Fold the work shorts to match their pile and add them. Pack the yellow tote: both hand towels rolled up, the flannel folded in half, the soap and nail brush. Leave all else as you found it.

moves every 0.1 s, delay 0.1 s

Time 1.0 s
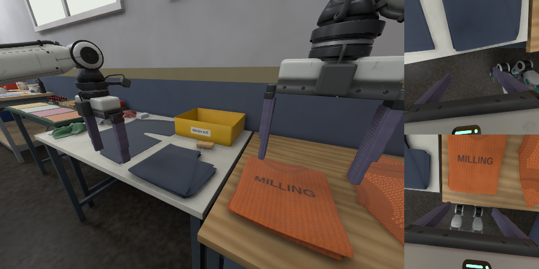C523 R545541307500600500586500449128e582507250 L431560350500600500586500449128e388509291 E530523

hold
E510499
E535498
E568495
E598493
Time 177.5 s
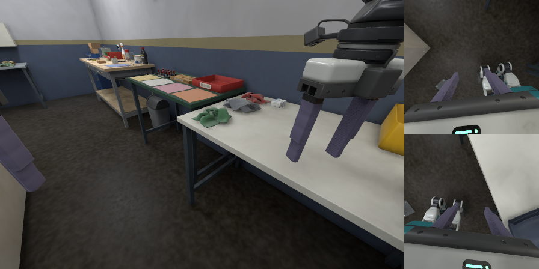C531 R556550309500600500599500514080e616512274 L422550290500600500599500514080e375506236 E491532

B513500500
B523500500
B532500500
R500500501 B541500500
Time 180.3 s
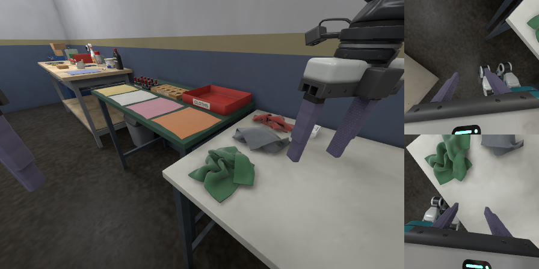C531 R556550308500600500599500514080e615512276 L423550290500600500599500514080e375506234 E491532

L500500501 B500500436
B500500431
R501500500 L501500500 B500500426
B500500423
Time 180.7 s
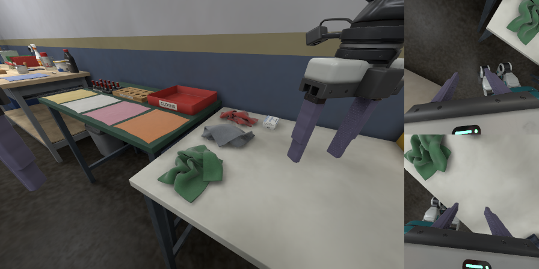C531 R556550308500600500599500514080e615512277 L423550290500600500599500514080e375506233 E491532

B500500421
B500500420
B500500420
B500500422
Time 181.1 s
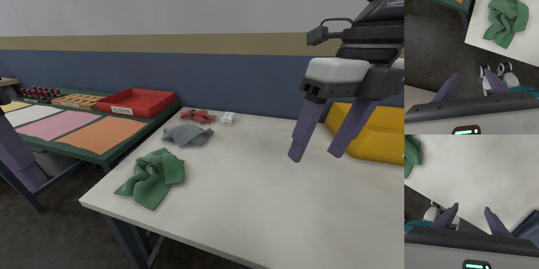C531 R557550308500600500599500514080e615512278 L423550290500600500599500514080e375506232 E491532

B500500425
B500500429
B500500434
B500500441
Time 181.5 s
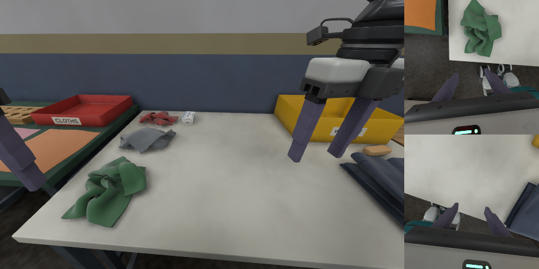C531 R557550308500600500599500514080e615512277 L423550290500600500599500514080e375506233 E491532

R499500500 B500500449
L499500500 B500500457
B500500465
B500500475
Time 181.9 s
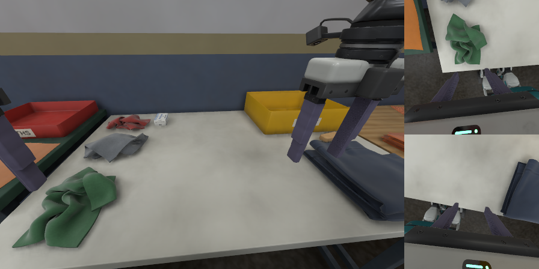C531 R556550308500600500599500514080e616512276 L423550290500600500599500514080e375506235 E491532

B500500485
R499500501 L499500499
hold
hold
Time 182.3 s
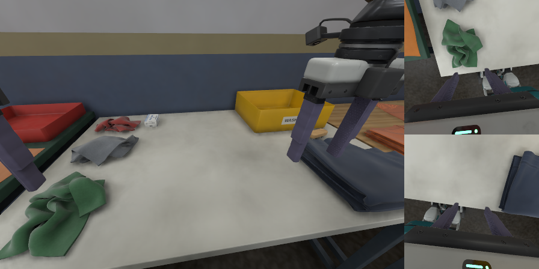C531 R556550309500600500599500514080e616512274 L422550290500600500599500514080e375506236 E491532

hold
hold
E510502
E536507
E567513
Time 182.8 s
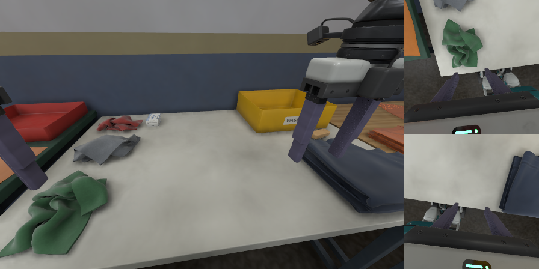C531 R558550307500600500599500512080e617512272 L424550291500600500599500512080e375506239 E493532

E591518
E595519
E578515
hold
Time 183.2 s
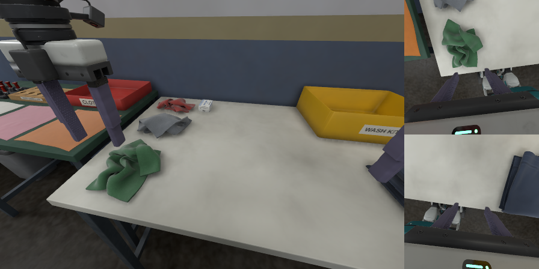C536 R583548282500600500597500476080e625510228 L452548315500600500597500476080e388504283 E514536

hold
hold
hold
hold
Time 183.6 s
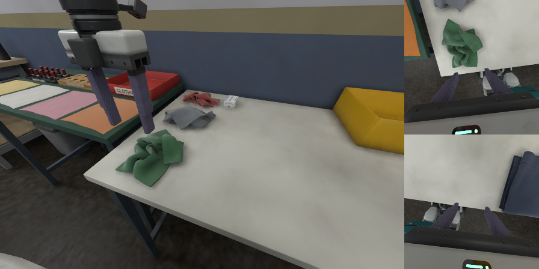C537 R588548272500600500594500465080e624509213 L462548320500600500594500465080e395504295 E520537

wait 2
B500500502
B500500510
B500500523
R499500501 L499500500 B500500537
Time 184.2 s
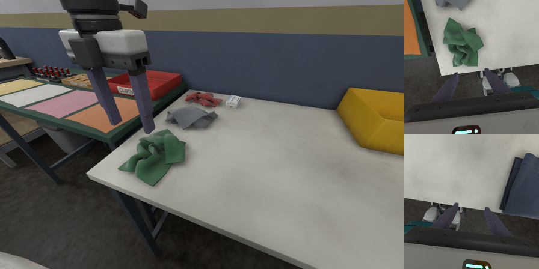C537 R588548272500600500594500465080e624510212 L462548320500600500593500465080e395504296 E520537

B500500549
L499500500 B500500559
L499500500 B500500567
B500500572
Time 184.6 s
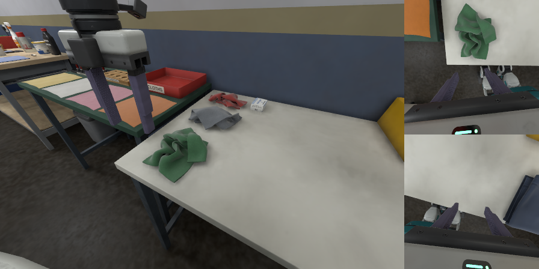C537 R588548272500600500594500465080e624509210 L462548320500600500594500465080e397504298 E520537

B500500574
B500500574
B500500571
B500500565
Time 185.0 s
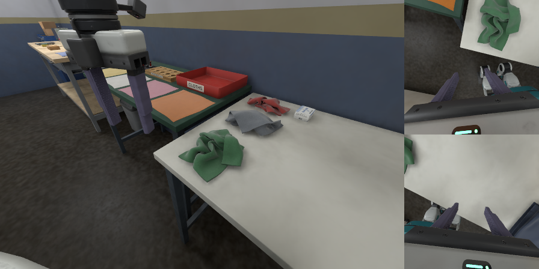C537 R588548272500600500594500465080e624509210 L461548320501600500593500465080e397504298 E520537

B500500557
R500500500 B500500548
B500500536
B500500522
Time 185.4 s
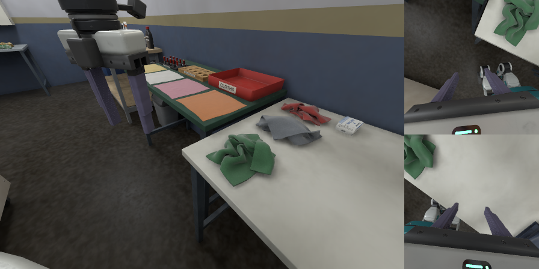C537 R588548272500600500594500465080e624509212 L462548320501600500593500465080e396504296 E520537

R501500499 L501500500 B500500509
L502500500
hold
L500500500
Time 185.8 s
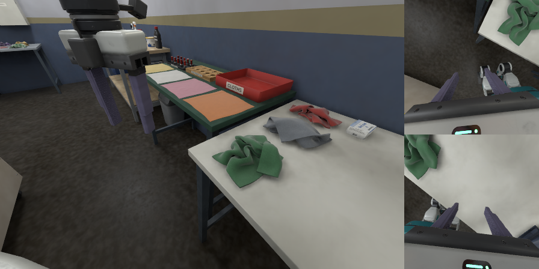C537 R588548272500600500594500465080e624509213 L462548320500600500593500465080e394504295 E520537

hold
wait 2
E493503
E474509
E456516
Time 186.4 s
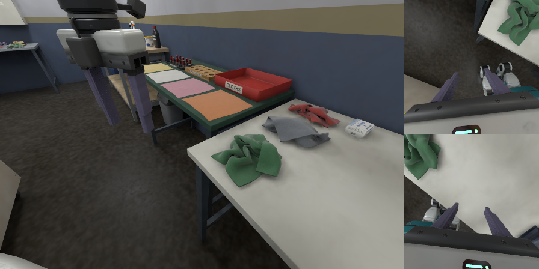C537 R587547273500600500594500466080e625509215 L460547319500600500594500466080e394504294 E519537

E452517
hold
hold
hold
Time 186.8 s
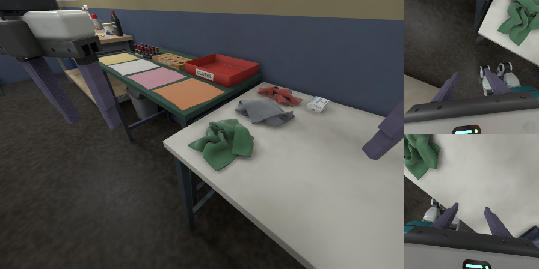C541 R578546289500600500599500483080e625508238 L445546312500600500598500483080e384502275 E509541

hold
hold
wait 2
R490502503501497500503 L505502505500508499497
R481504507502493500495 L510504510501516499494
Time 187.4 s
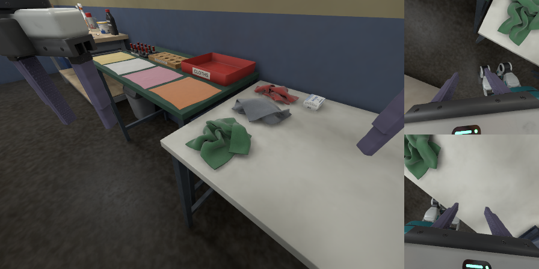C541 R577546290500600500599500484080e625508239 L445546311500600500598500482080e383502274 E509541

R477505509502491500500 L512505512501518499500
R478505508501492501490 L512505511501518498492
R478505508502492501500 L513505511502519498500
R478504509502492501500 L512505512502519498497
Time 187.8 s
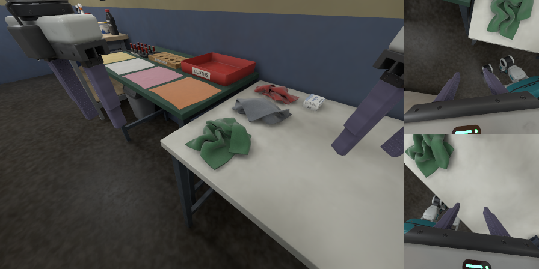C541 R568548293499600502600501496073e622506244 L450548316503600501590498456072e386503278 E509541

R477504509502492501500 L512504511501518498500
R477505508502492501496 L512505511501518498497e508498507
R478505508502492500500e489494511 L512505511502518499500e508499507
R478504508502492500497e489494511 L512504511502518499500e508502509
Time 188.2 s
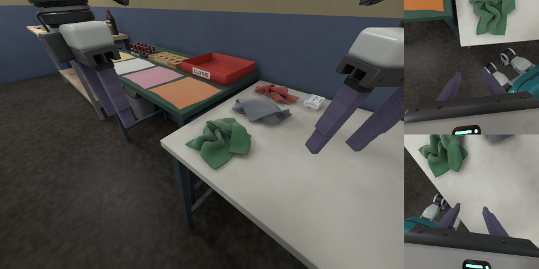C541 R558550297498600505600501509069e618505251 L455550321506600501574497433066e389503282 E509541

R477504508502492501500e489496512 L512504512502518498500e507503510
R477505508502491501500 L512505512501519498495e507503509
R478505508502492501500 L513505511501519498500
R478505509502492501496 L513505511502518498497
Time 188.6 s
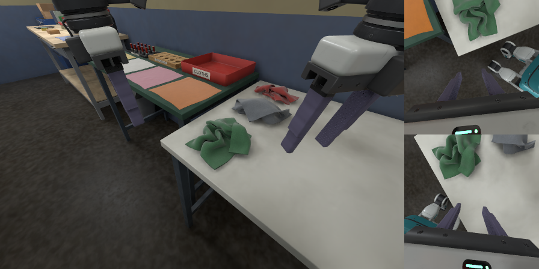C541 R548552301497600508598501522066e612503256 L461552326509600501552497414061e393504286 E509541

R478504509502492501500 L512505511502518498500
R478504508502492500500 L511504511501518498497
R477505508502492500500 L512504511501518499500
R477505508502492501495 L512505511502518499500
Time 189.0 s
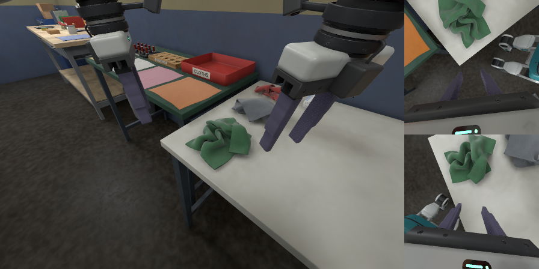C541 R538554304496599510594500533062e607502262 L466554331512599500526497404055e397506290 E509541

R478505508502492501500 L512505511502518498500e509502507
R478504508502492501500 L512505511502518498495e510501507
R477504508502492501500 L512504510501519498500
R478505508502492501500e486499510 L512505510501518498500
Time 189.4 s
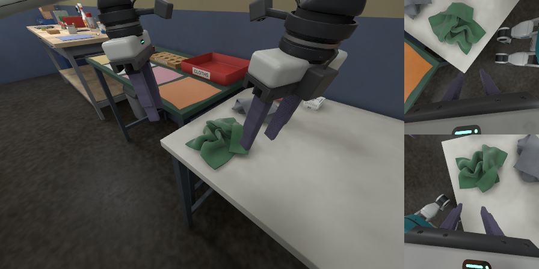C541 R528556308494599512590500545057e600502268 L471556335514599499498499400050e402507294 E509541

R480509508502492501500e488500509 L513509506501517498500
R483513508502492501503 L514513501501516499500
R483515508501492501500 L515515499500516499500
R483515508501492501500 L515515499499516499500
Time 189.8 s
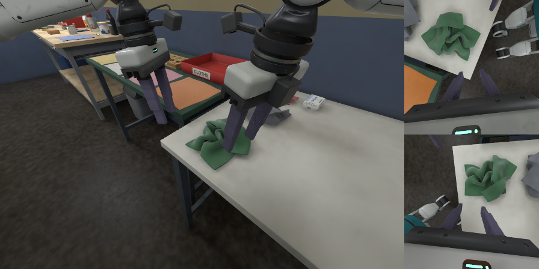C541 R520561312491599513583500555057e595503273 L477561337515599496472500404050e406510298 E509541

R483514508501492501500 L515515499499515498500
R484514508502492501495 L515514499500515498500
R484515508502492501500 L514514499500516499500
R484515508501492501500 L514515498500516499500
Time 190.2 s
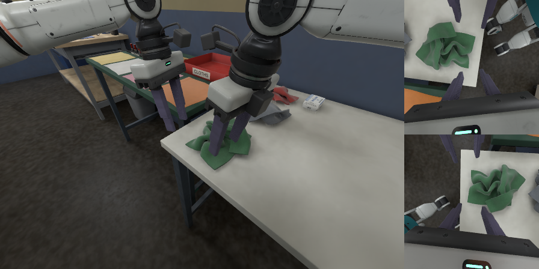C541 R513567315489598514576500565060e590507277 L484567337515598491450500413050e411514302 E509541

R483515508501492501505 L514515499500515498500
R484513507501493501500 L513513499499514498500e511505505
R490508504501496501500 L509508499500509499500
hold
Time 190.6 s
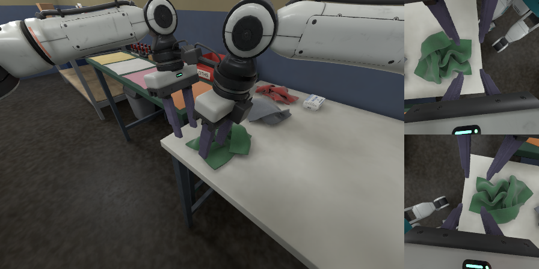C541 R506573318486598513568500573055e585511281 L490573336515598486432500426050e417517305 E509541

L500500500500500500500
hold
hold
hold
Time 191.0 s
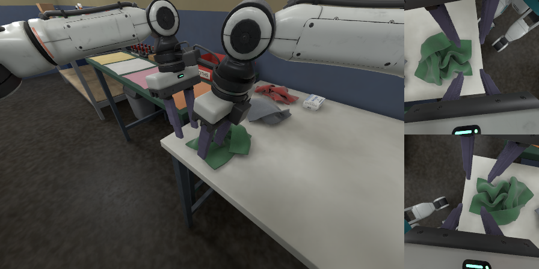C541 R506573319486598514568500573055e585512282 L490573336515598486432500427050e417517305 E509541

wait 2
R502507501499500499500 L501506502501500501500
R504513501e499502501 L501513503502500502500
R504516501498500498500 L502517504502500502500
R504516500498500498500 L502516504502500502500
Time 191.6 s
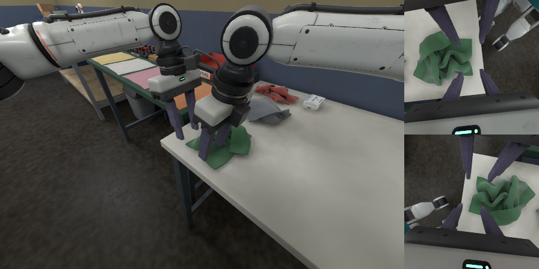C541 R506576319487598513568500573055e585512282 L490576337513598488432500427050e418518305 E509541

R504516500498500498500 L502516504501500502500
R505516500498500498500 L502516504502500502500
R504516500498500498500 L502515504502500502500
R504516500499500498500 L502516504502500502500
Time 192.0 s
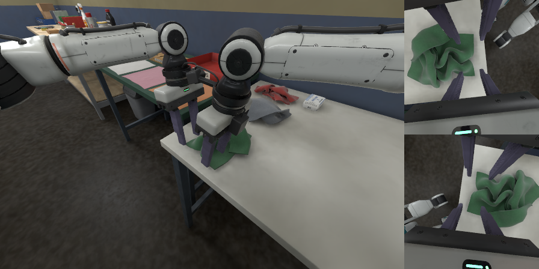C541 R508583319490599509568500573055e585515283 L491583339510599490432500427050e420521306 E509541

R504516501499500498500 L502516504502500502500
R504515501498500498500 L501514503
R502509500 L501509502501500501500e501500500
hold
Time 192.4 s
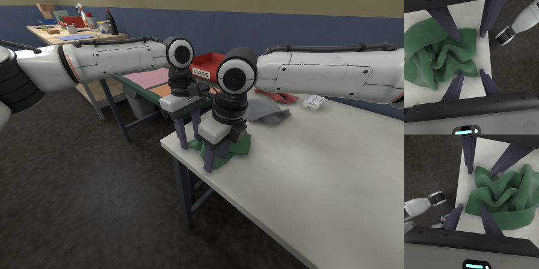C541 R510589319492599507568500573055e584518284 L492589340508599493432500427050e421523308 E509541

hold
hold
R502505500499500500494 L500504500499500500495
hold
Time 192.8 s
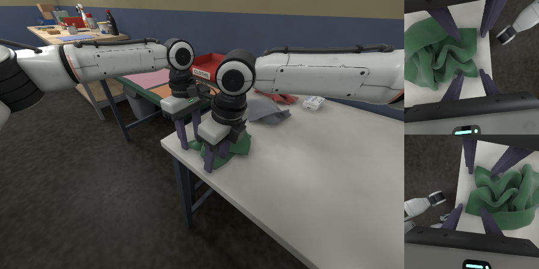C541 R510590320493599508568499573055e584518285 L492590341508600494432501427050e422522308 E509541

hold
L500504500500500501505
hold
R501505499499500501493 L499504500499500501493
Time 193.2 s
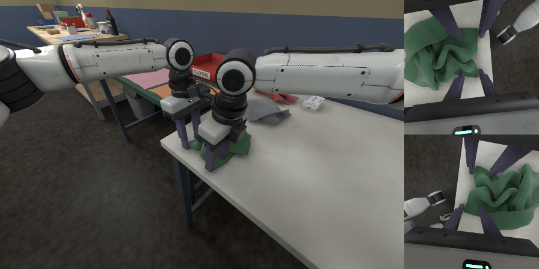C541 R510589320493599508568499573049e584518285 L492590341508600495432501427045e421522308 E509541

hold
hold
R500505498498500500500 L499504500499500501504
hold
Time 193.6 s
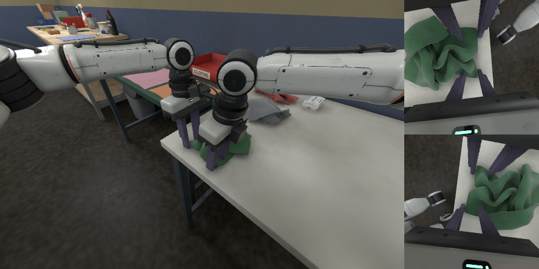C541 R510589320493599508568499573042e584518285 L492590341508600494432501427038e422522308 E509541

hold
R500505498499500501493 L499505499499500501495
hold
L499504499499500501494
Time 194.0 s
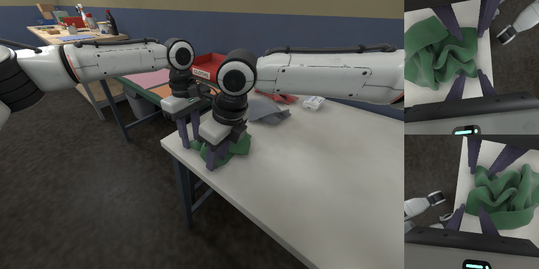C541 R510589320493599509568499573042e584518285 L492590341508600494432501427039e422522308 E509541

R500505499498500500504
hold
hold
R500505499499500501493 L499505499499500501494
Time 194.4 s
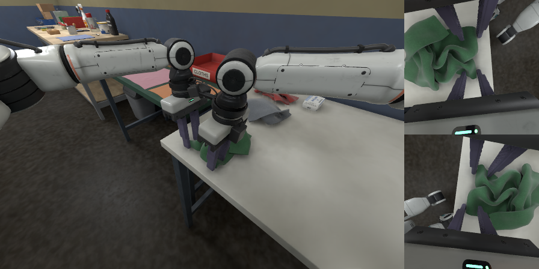C541 R510589320493599508568499574036e584518285 L492590341508600494432501427033e422522308 E509541

hold
hold
R500505499498501500504
hold
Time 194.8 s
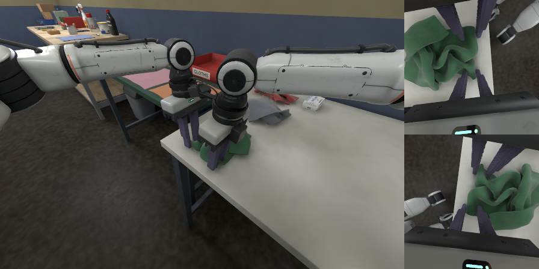C541 R511589320493599508568499573030e584518285 L492590341508600494432501427027e422522308 E509541

hold
R499505499499500501494 L499504499499500500494
hold
hold
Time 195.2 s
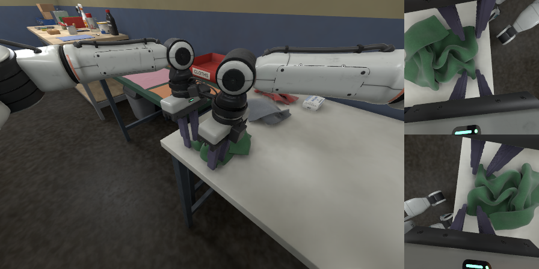C541 R510589320493599508568499573031e584518285 L492590341508599494432501427027e422523308 E509541

L499505499499500501500
hold
hold
R500505498499500501493 L499504500499500501494
hold
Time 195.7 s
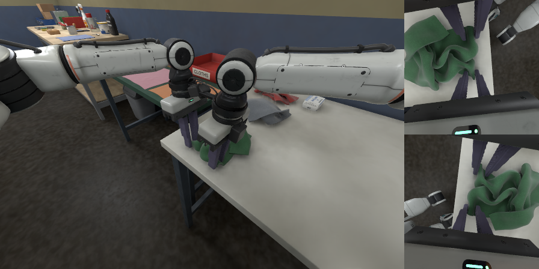C541 R510589320493599508568499573024e584518285 L492590341508600494432501427022e421523308 E509541

R499505499499499500494 L498505499499500501495
hold
R499505499499500500495 L499505499499500501495
hold
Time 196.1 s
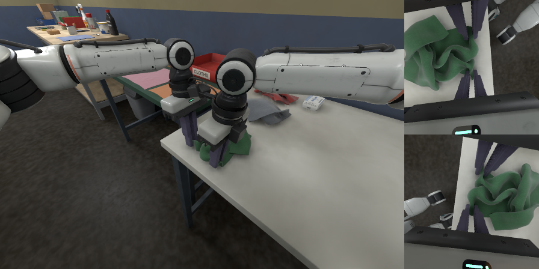C541 R510589320493599508568499573013e584518285 L492590341508600494432501427012e422523308 E509541

R499505499499500501495
R499505499499500501495
hold
hold
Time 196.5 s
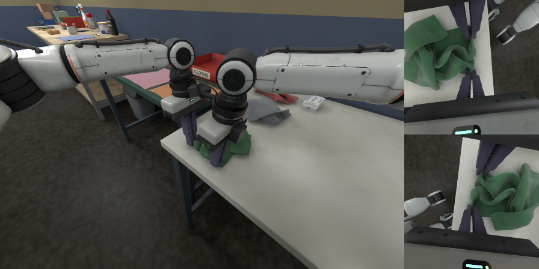C541 R510589320493599508568499573006e584518285 L492590341508600494432501427006e422523308 E509541

hold
R500505499499500501490
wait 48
R500504499 L499503500
R501497498 L498496500
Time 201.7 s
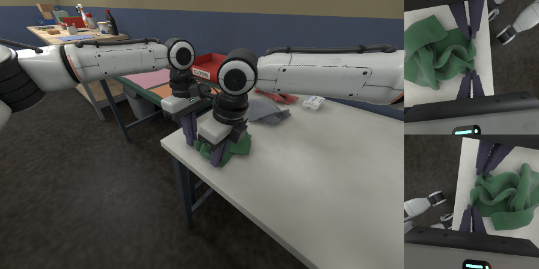C541 R510589320492599508568500573005e584518285 L492590341508600494432501427006e422522308 E509541

R502489497 L498488500
R502482497e501488496 L498482501
R502480497 L499479501
R502480498 L499480501
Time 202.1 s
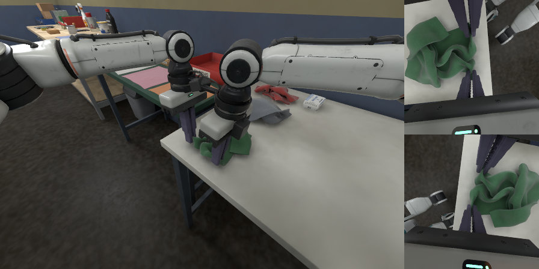C541 R511585318492599507568500573005e585516283 L492585341507600493432500427006e422521307 E509541

R503481498 L499481501
R502480498 L499481501e502489497
R502481497 L499481501
R502481497 L499481501
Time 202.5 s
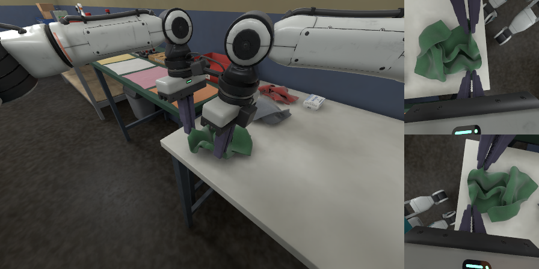C541 R512576317492599507568500573005e586512281 L491576341507600493432500427006e423517306 E509541

R503481498 L499481502
R503481498 L499480501
R502482497 L499482501
R501489498 L499489501
